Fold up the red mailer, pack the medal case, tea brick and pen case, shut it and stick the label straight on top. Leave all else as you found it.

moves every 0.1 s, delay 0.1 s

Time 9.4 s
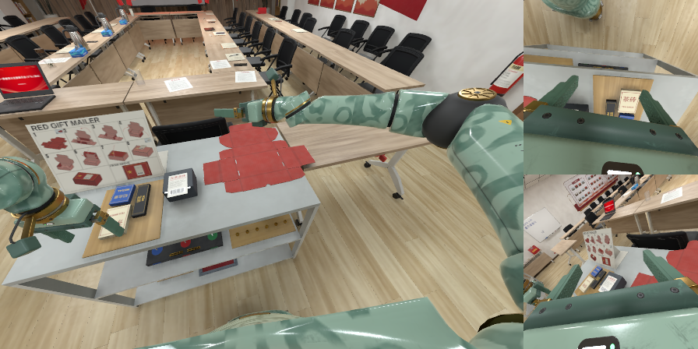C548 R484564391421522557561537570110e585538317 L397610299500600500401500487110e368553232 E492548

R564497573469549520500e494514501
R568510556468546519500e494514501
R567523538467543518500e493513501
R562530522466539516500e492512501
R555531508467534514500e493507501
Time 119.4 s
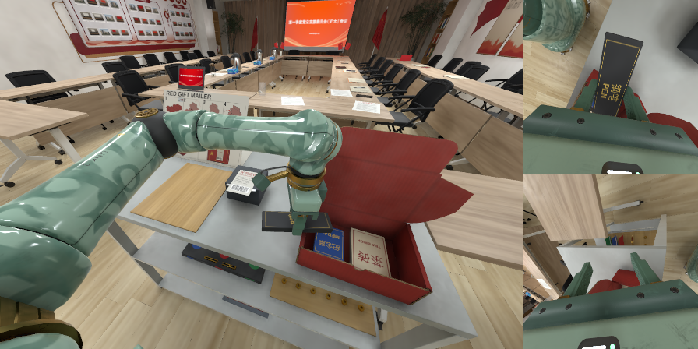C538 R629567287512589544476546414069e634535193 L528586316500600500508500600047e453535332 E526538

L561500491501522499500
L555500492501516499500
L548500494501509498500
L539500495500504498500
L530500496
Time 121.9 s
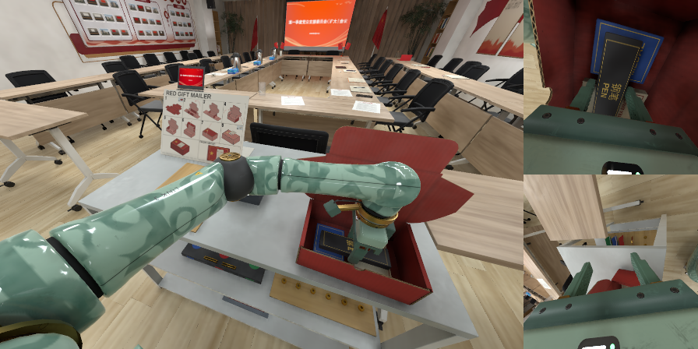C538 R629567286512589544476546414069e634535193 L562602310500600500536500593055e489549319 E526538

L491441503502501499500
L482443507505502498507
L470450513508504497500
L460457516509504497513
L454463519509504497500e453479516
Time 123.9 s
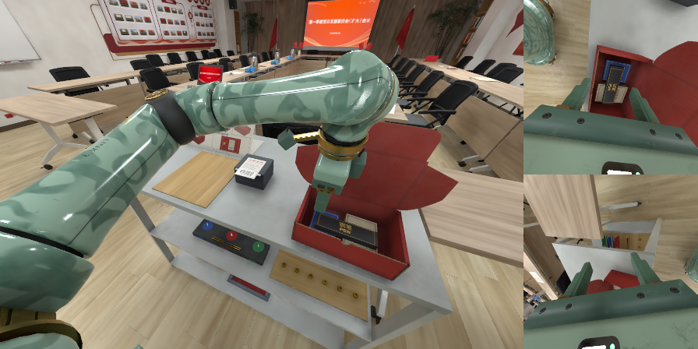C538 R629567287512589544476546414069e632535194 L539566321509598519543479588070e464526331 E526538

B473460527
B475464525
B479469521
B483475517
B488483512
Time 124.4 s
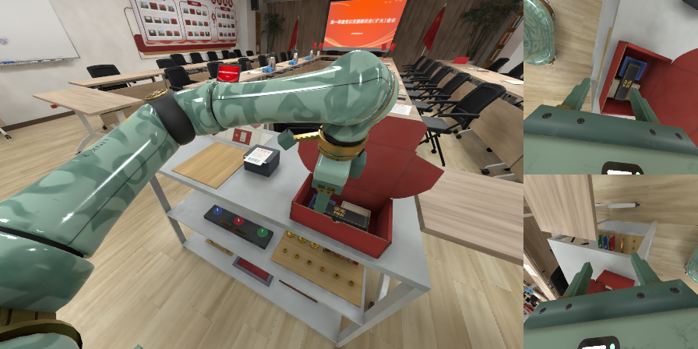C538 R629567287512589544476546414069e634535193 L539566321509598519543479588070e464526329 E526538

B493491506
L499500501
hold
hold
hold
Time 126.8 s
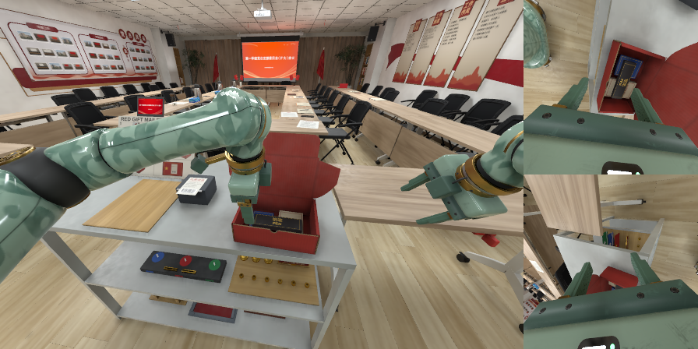C531 R587565334497583555506556417072e634536254 L496566338507596527517473595077e423535305 E504531

R443480528517506500500 L470488555511514496500
R443480527517506500500 L469488555511514497503
R442479528516506500500e459487547 L468488555511514497500
R442479528516506499500 L469488554512514496503
R443479527517506499503 L472488550511513496500
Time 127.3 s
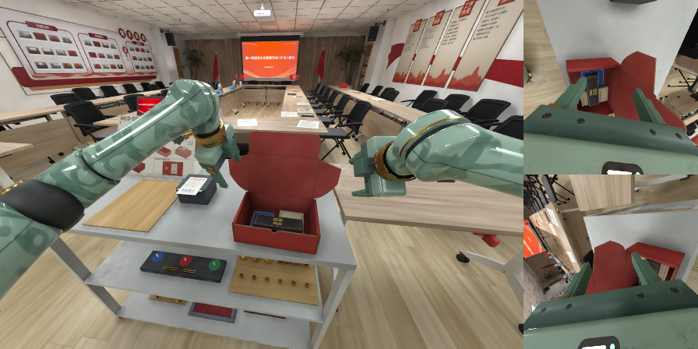C531 R557555349506564577499577436072e616531278 L480561366521590539537456582086e418546304 E504531

R443480526517506500500 L474489546510511497500
R447481524516506500500 L478490539509509497500
R452483522514505499500 L482491531508507498500
R459485518512504499500 L490494518505505499500
R468487514510504500500
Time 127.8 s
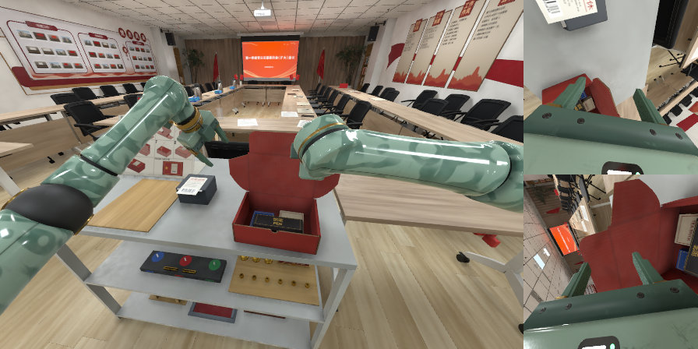C531 R532547362514543589495590457075e593528291 L469557386532583545547444569086e421546304 E504531

R482492508506502500500 L501498501
L501499500501499500500
R501499500 L501499499
hold
hold
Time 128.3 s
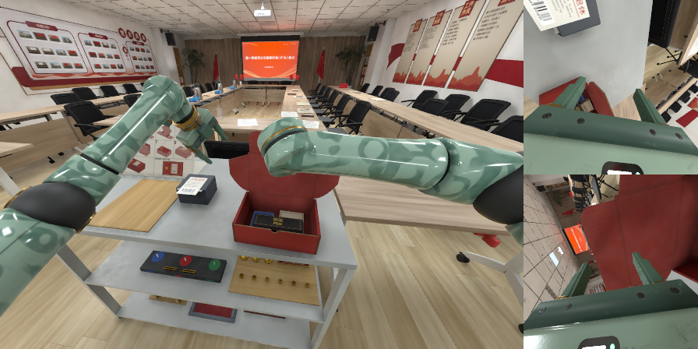C531 R523543366517535592494594466075e583528295 L468557388533582546548443567086e421546305 E504531

hold
hold
hold
L500498499
hold
hold
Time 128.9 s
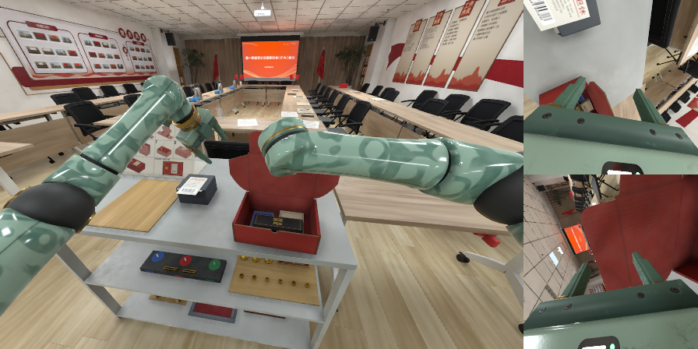C531 R523543366517535592494594466075e583528295 L468557387533582546548443567086e421546305 E504531

hold
R504502513500501500500
R507505526e497502501
R508507533501501500500
R507507530501501500500
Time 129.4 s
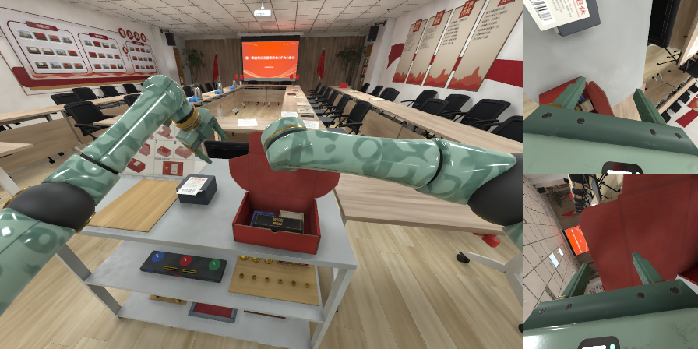C531 R525545375518534592493594466075e582529295 L468557388533582546548443567086e421546305 E504531

R503508516
R500508500501500500500
R498506489503500499500
R498504486506500499500
R498504487507500499500
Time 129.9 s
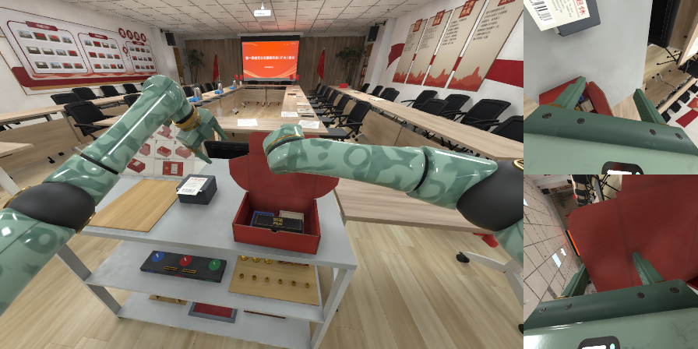C531 R526548376519531593494595470075e581532296 L468557388533582546548443567086e421546305 E504531

R498504490506500499500
R498506490504500499500
R498509488502500500500
R497515485499500500500e502505500
R497523483497500500500
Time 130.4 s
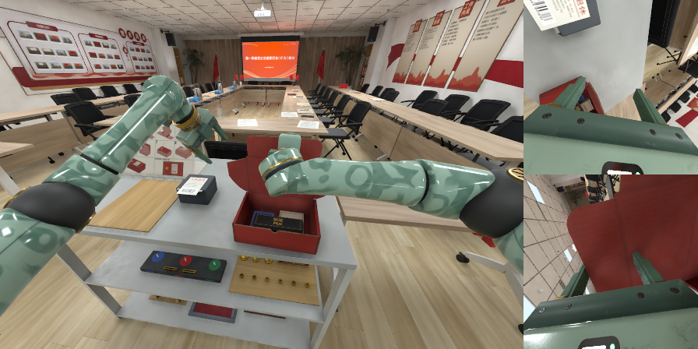C531 R525549370520521596495598480077e583535296 L468557388533582547548443567086e421546305 E504531

R497533484
R497543487495500501500
R498538493
R499529495
R500525500e498509500
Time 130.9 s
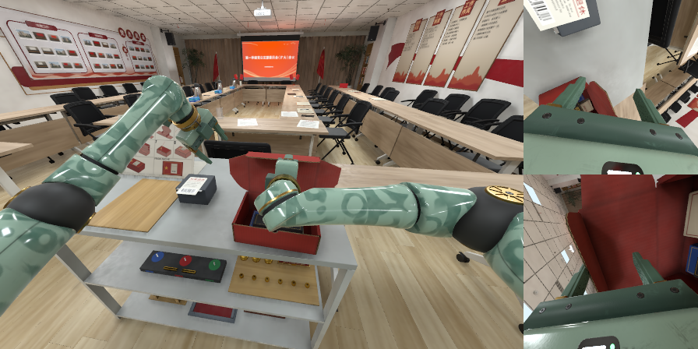C531 R523564362520523595495597478076e583544296 L468557388533582546548443567086e421546305 E504531

R501526506
R502524512
R503520513
R502512509
hold
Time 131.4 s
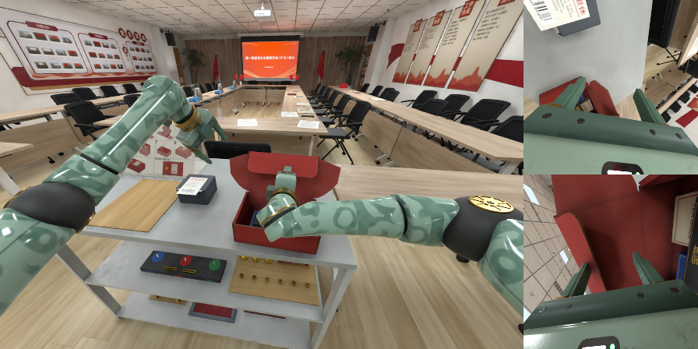C531 R524574367520523595495597477075e582547296 L468557388533582547548443567086e421546305 E504531

hold
hold
R499492493
R497482486
R497474487e502488500
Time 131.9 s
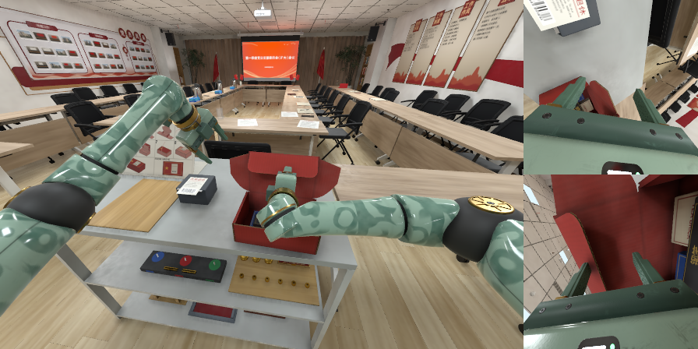C531 R523571364520524595495597477075e583546296 L468557388533582546548443567086e421546305 E504531

R498471493e501484500
R500469501e501482500
R505470505e505483499 L502501501
R524479496e524488493 L508505507
R544489484499499500500e545493484 L515509514
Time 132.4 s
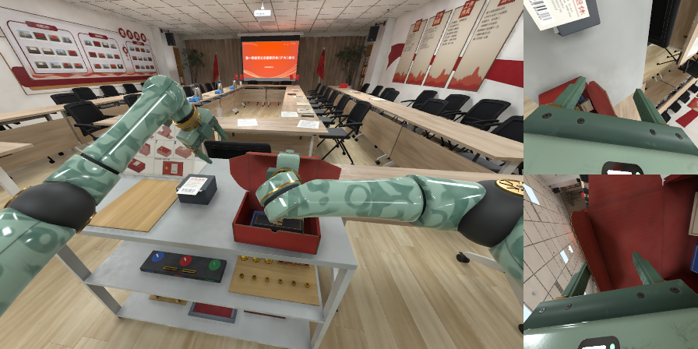C531 R527557363520524595495597476075e587538295 L470557389533582546548443567086e423546305 E504531

R553496480494496500500e557491475 L519510515501499500500
R552498482488493499504e559487468 L517509514
R549500490481489499500 L513508512
R548502500477487499505 L510506510500499500500
R547502510476486499500 L506503506
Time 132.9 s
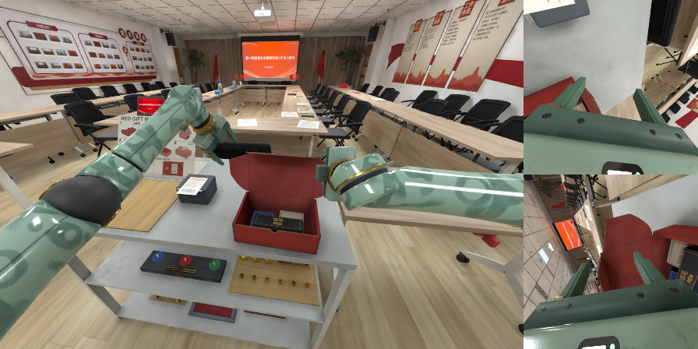C531 R553557357507547588501588452084e615533279 L477563396533582547547443567086e433544307 E504531

R543502517476486500504
R534504525476486500500
R525507531478486500500
R512509532482488500500
R502510530487492500500
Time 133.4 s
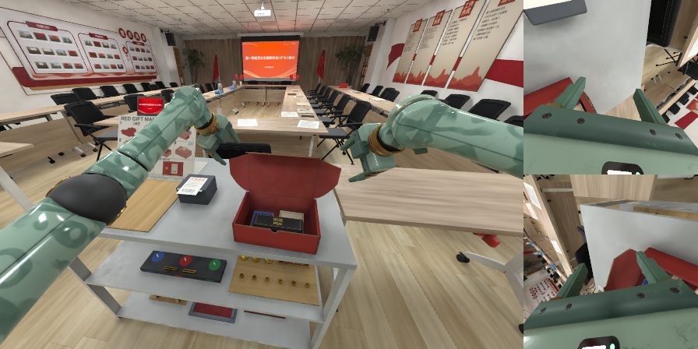C531 R569560370489578561515562423088e615530278 L478563396533582547547443567086e434544307 E504531

R496509525493496499500
R495508520
R497505511
hold
hold
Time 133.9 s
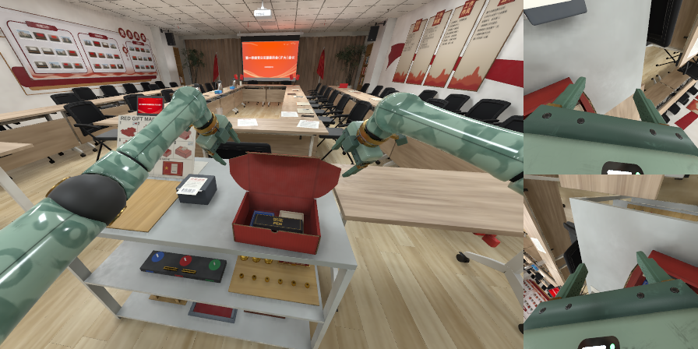C531 R568563379487582556519557420088e607531285 L478563396533582547547443567086e434544307 E504531

hold
hold
R500500500
hold
hold
hold
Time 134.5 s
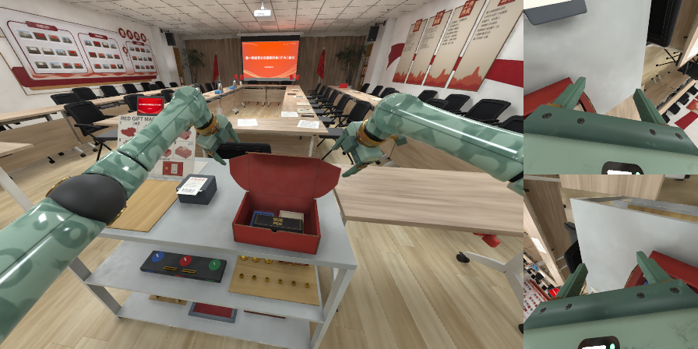C531 R568563379487582556519557420088e607532285 L478563396533582547547443567086e434544307 E504531

R492499499500498500500 L507500495
R485499498 L514500491501500500500
R485499494500498500500 L513500488
R487500489500499501500 L508500486500501499500
R484501484 L510501480
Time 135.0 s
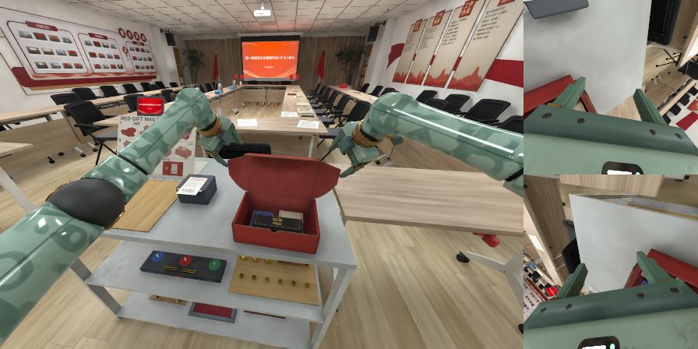C531 R565563377488582555522557421089e607531285 L480563393531582548548443567087e432547307 E504531

R480501481 L512502476
R477501482 L516502475
R478502485e503496497 L515504479
R482502488 L512503483
R482501490500501502497 L514501484
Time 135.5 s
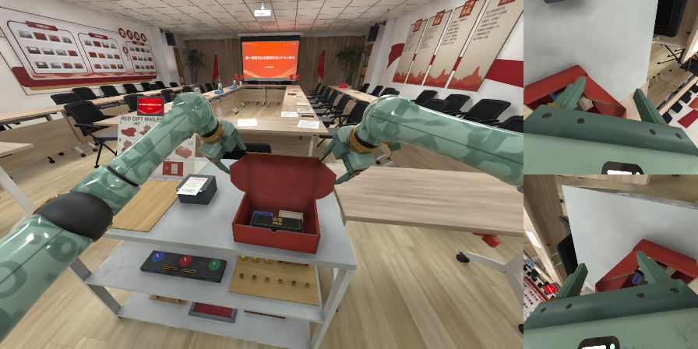C531 R557564369486582555521557421088e609530283 L484564383532582548548442566086e426551305 E504531

R481501493 L517501486
R479502496500499501500 L519502489
R478502500500497500500 L521502493499503500500
R479503502501495500492 L521503495500506499491
R485505497503492501500 L513505492502508498500
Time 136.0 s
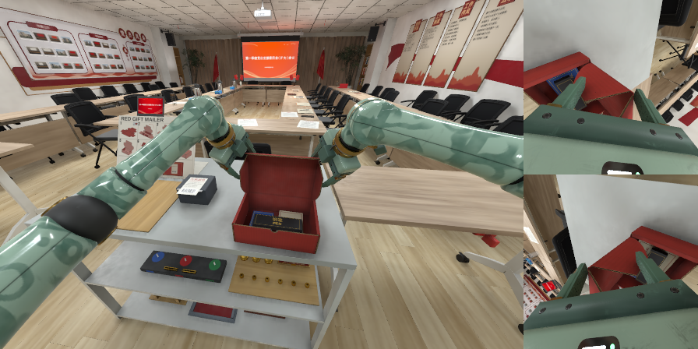C531 R546565368484582555523558422078e605530286 L494565377535582546550442565078e429553306 E504531

R492508489505490502497 L503508487504509496497
R497508487506490503500 L498509486504510496500
R498509488505490503500 L499510487504510496497
R497508490505491503500 L500510489503510496500
R497508489504490502485 L499511488503511497488
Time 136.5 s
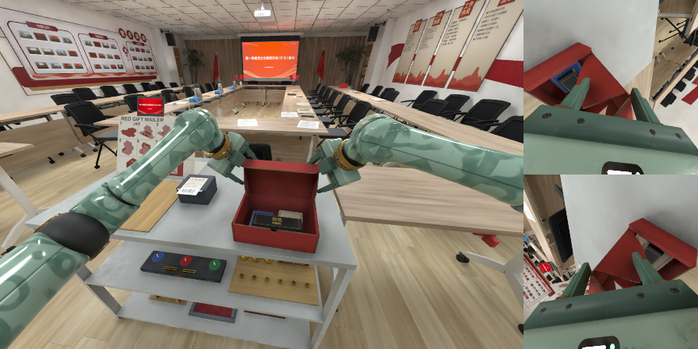C531 R543569362471576558534565432075e612536282 L495569371548575545555434552072e422562302 E504531

R497513486503487501500 L498516486502514498500
R496519484501483501500 L497520483501517500500
R495523485499481499500 L499524484499519502500
R495523487497481498500 L501524486498520503500
R494522490497481497500 L502523488498520504500
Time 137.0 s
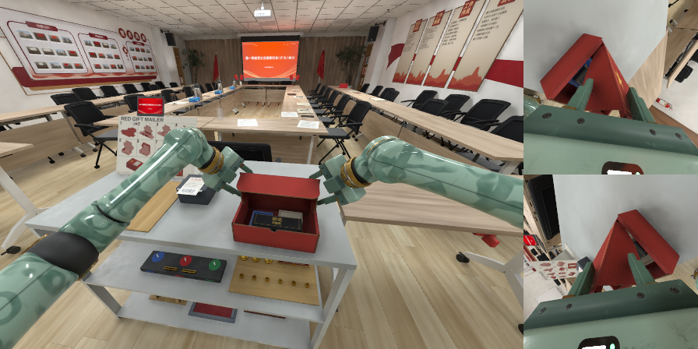C531 R541579355455576547552565445060e617544278 L494578363559575529568434533061e417568299 E504531

R494520493497482497500 L503521490498518505500
R496513496498488498500 L503514494498511504500
hold
L501501499500501500500
hold
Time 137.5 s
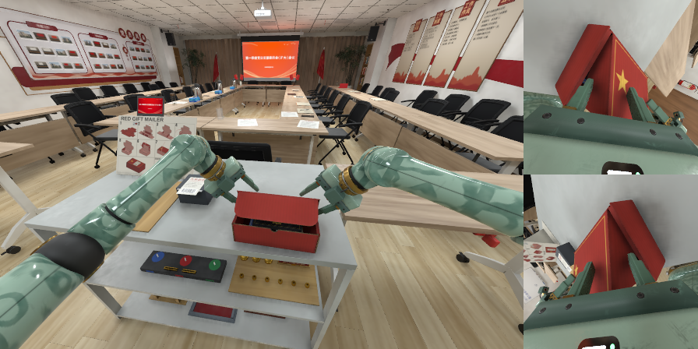C531 R539585353450579536563562453060e616547279 L495584361560578517575438522061e419569299 E504531

hold
R500495499500500500513
R503488497500500500519 L500501499500500501512
R512472490500501500500e511483491 L498502499
R520459483499503499503 L497503499
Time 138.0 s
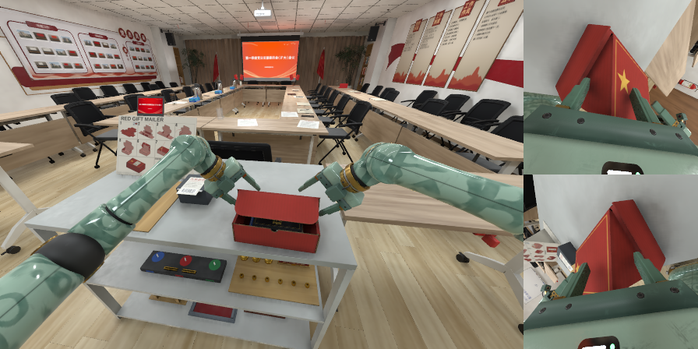C531 R541579351450579537563562453079e617544277 L495584360560578517575438521073e419569299 E504531

R517461483494511498500 L497502499
R507472487488520496500 L497501499
R495481491485525495500
R487485492485526494505
R482489493485527494500
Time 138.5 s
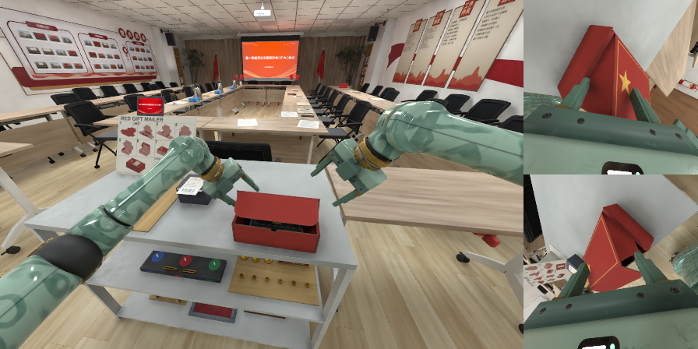C531 R544565345468588535546547424087e615527278 L494585360560578517575438522073e419570299 E504531

R480492494485527494500
R478494494485526494500
R478495494485526494505e457468513 Le500500500
R478500494486526495500e455473512
R479506494486525495503
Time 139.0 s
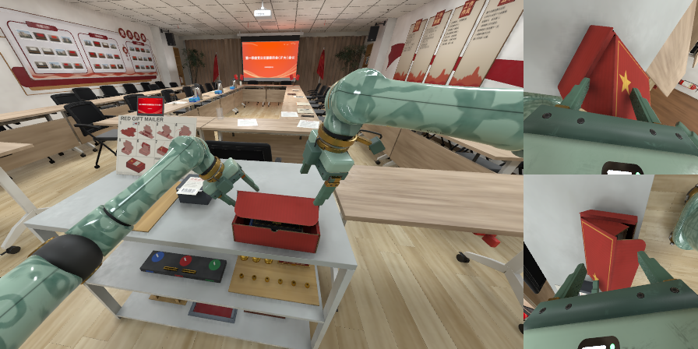C531 R533562342492598520506520402092e594511286 L494585360560579517575438522073e419570299 E504531

R483515495488522495500
R487521497491517496500
R492524498495510498500
R495522499
R497513500
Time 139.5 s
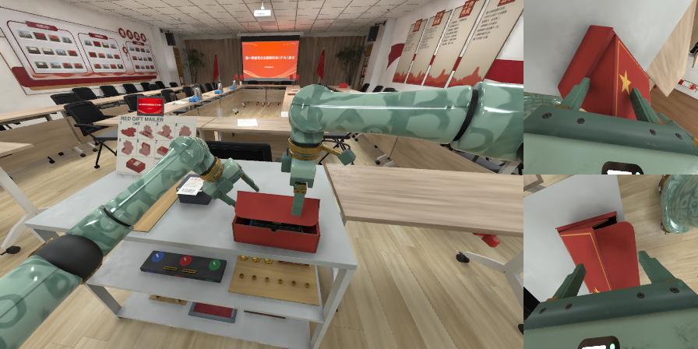C531 R527572341501600507481507402095e582512290 L494585360560578517575438522073e419570299 E504531

R499504500500500500503
hold
R500500499
hold
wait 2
R501505502500499500490
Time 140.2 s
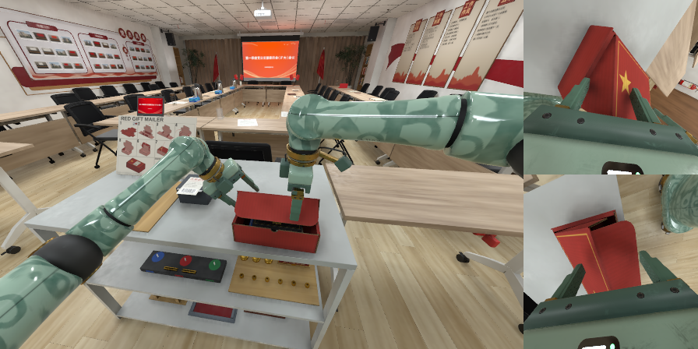C531 R527574341501600507481507402098e581513291 L494585360560578517575438522073e419570299 E504531

R502511505501498500480
R503515508506498499500
R502514509511499498492
R502514508515500498500
R502513507516500498487 L499497499
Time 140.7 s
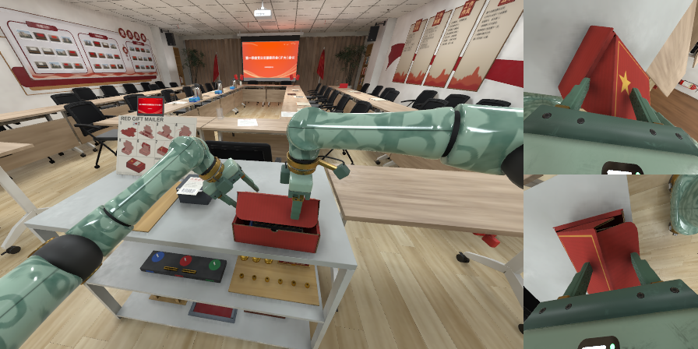C531 R528579344503599515484515402070e583516292 L494585360559579517576438522073e419570299 E504531

R502511507517500497500e506497497 L493484497
R501509505517500497497e503494497 L485469495
R499508501515500498500e502496498 L481461493
R499510498512500498500 L482463494
R500510497511500498500 L489475496
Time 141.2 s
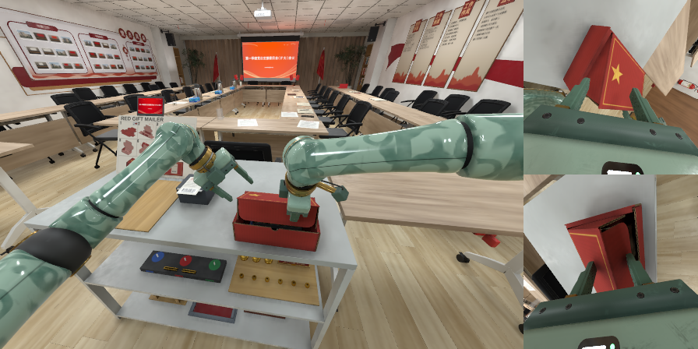C531 R528584347507590542485543411054e586514290 L489575359559579517576438522073e414564299 E504531

R500511495509500498500
R500508496505500499500
hold
hold
hold
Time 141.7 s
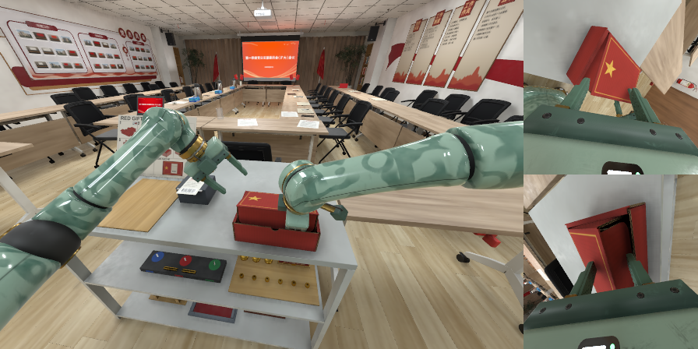C531 R528588345509584554487555417055e585515290 L486569358559579517576438522073e412560299 E504531

R498505490499501500525 L500499500
R497511481498501500535
R497516479497500501500
R497517483495500501500
R498518488494500501500
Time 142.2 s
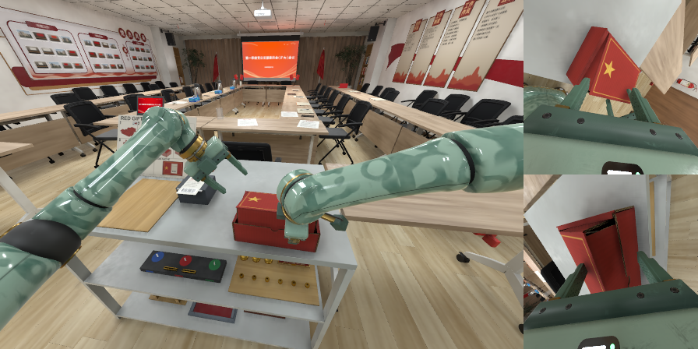C531 R527593339509585552486552416090e585516291 L486568358559579517576438522073e412560299 E504531

R498516492495500501500
R499515494
R499514496
R500510498499500500500
R500504499
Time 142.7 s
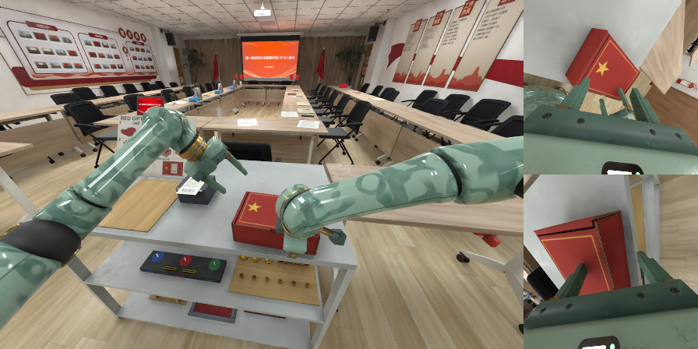C531 R526600336508588547485548414090e584519292 L486568358559579517576438522073e412560299 E504531

hold
hold
R503482498498498501500 L483498493503494497492
R508460496498497501484 L467497488507487494486
R517448493499497500500 L460497488510481491500e456524464
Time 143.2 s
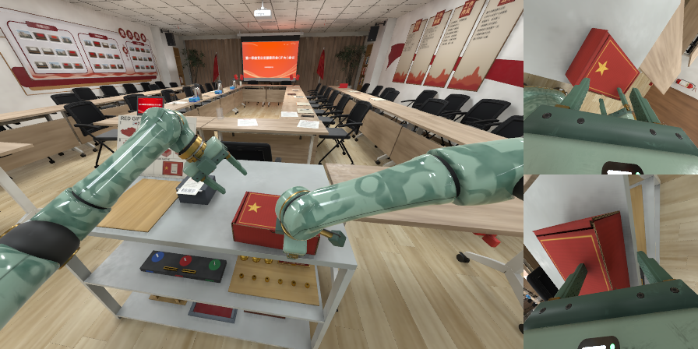C531 R527599335508588547486548413090e585518291 L483568357560578520574437523067e409561297 E504531

R527452489499497499460 L464499493512478490495e463527461
R536459488500497500463 L466503498513476489500
R542464487500497500460 L466504501513476489494
R544467486500497500462 L465505503513476489500
R541470486 L466506504513476489494e486526460
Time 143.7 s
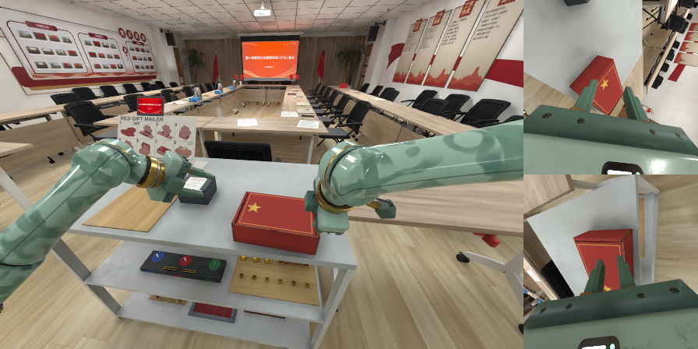C531 R541576331504588547491547412009e603507278 L464569355557558558549419533048e390574277 E504531

R527481491500499499500 L466508506514475488500
R511491496 L465509509514475488494
L465511511514475488500
L465512511513476489494e528547473
L467513510511479491500e531541477
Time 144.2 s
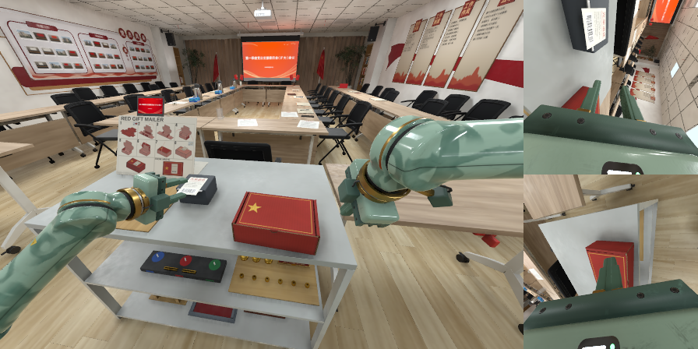C531 R552568327504588547493547412000e614507269 L443574359529528591514404525030e392595256 E504531

L471513509508484493500
L482509505505490496500
L493505502
R500500500
L500500500
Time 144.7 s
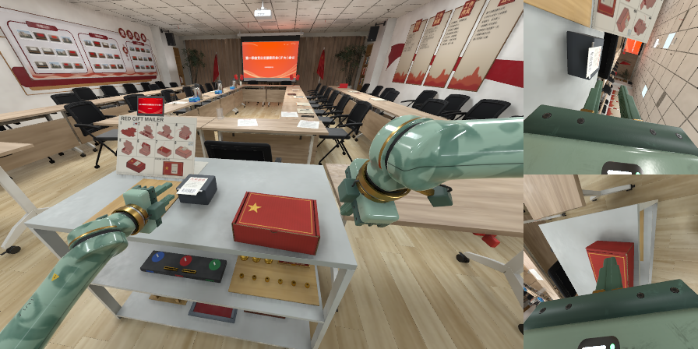C531 R552568327504588547493547412000e614507269 L433579362512517598502401517030e398603251 E504531

hold
hold
E508501
E527502
E549503
E559503
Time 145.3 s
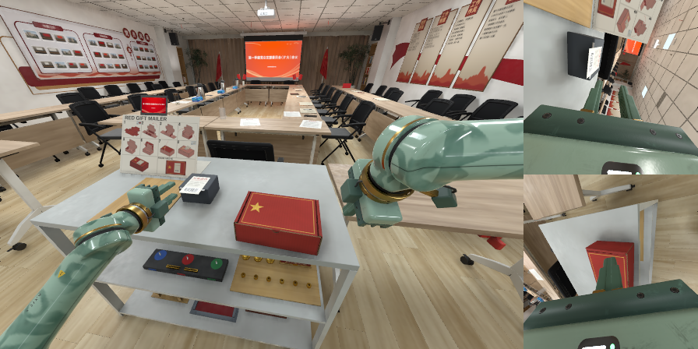C531 R557568324506588547488547413000e616506263 L440579365517517597503401517030e400603256 E508531

E547502
hold
hold
hold
hold
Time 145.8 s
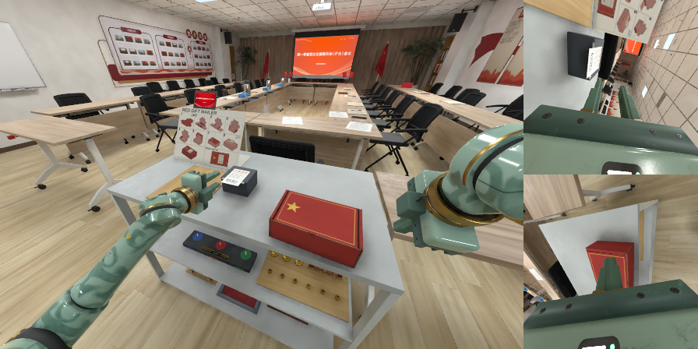C531 R574568313515588545472547416000e620506241 L467579375536517592506401516030e407603276 E518532

hold
hold
L502518510
L504535520499499499497
L506539527
L507531528500498500500
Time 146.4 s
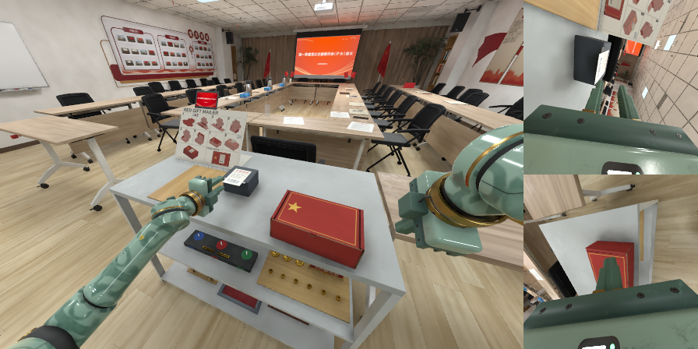C531 R575568312515588544472547416000e620506241 L469588381535518592506402517027e409604276 E519532

L508520529
L509511527
L508504523
L506501517
L503500509
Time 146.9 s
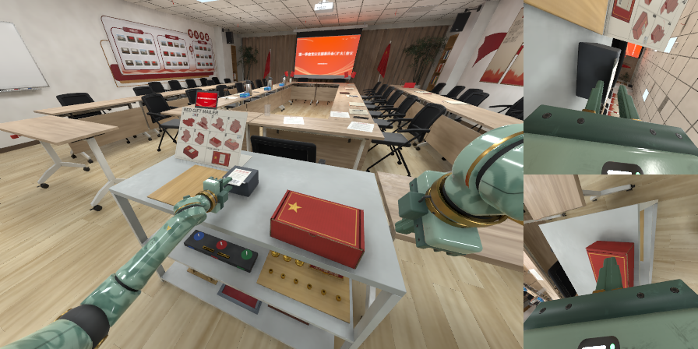C532 R575568312515588544472547416000e620506241 L474596394534517592506402516027e418604283 E519532

hold
hold
L500499499
L500499499500500500473
L500498499
L500497499
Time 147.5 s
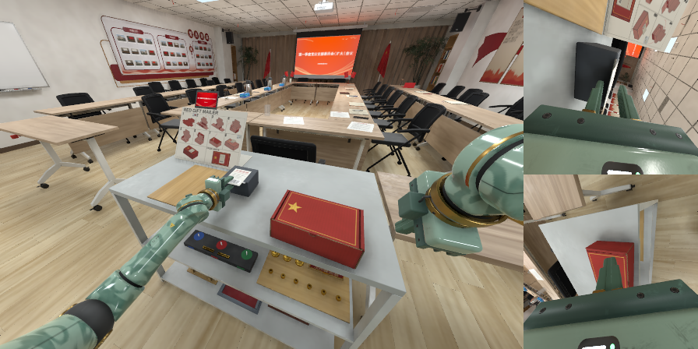C531 R575568312515588544472547416000e620506241 L474596395534518592506402516000e419604285 E519532

hold
hold
hold
R500501524503492500500 L504477491
R499503549507485499500 L509456482e502498505
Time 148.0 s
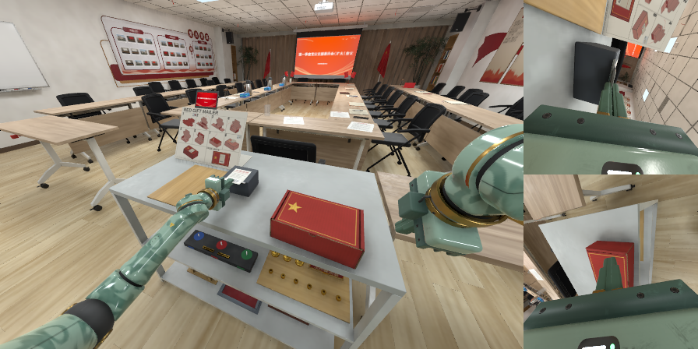C531 R575568316514588546475548416000e620508242 L475593395534517592506402517000e419603285 E519532

R499505561509482499500e497524524 L520454471500501500500e510502503
R498504562509481499500 L532467464500502500500e519508499
R498503562509481499500 L539478458500502500500e527513494
R498503557509482499500 L543486456500502500500
R499502536507488500500 L544491456
